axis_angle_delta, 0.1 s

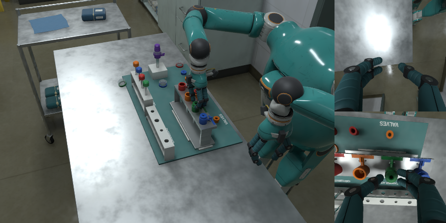R 448 -68 155, 0 1 -100, -13 99 1, 29, tips 0 -23 145, 12 22 146, -12 23 146. L 400 337 251, 1 0 -100, -99 17 -1, 34, tips 0 26 145, 12 -25 147, -12 -25 146. Base. Camera 857 822 945, -23 -72 -65, -95 31 0

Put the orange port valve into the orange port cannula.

right position: -0.3 -0.1 1.0; rotation: 0.00 0.00 1.00 0.5; gripper: 3.5; thumb: 0.0 -0.3 0.0; index: 0.0 0.3 0.0; middle: 0.0 0.3 0.0
left gripper: 3.4; index: 0.0 0.0 0.0; middle: 0.0 0.0 0.0
base: 0.0 0.0 0.0
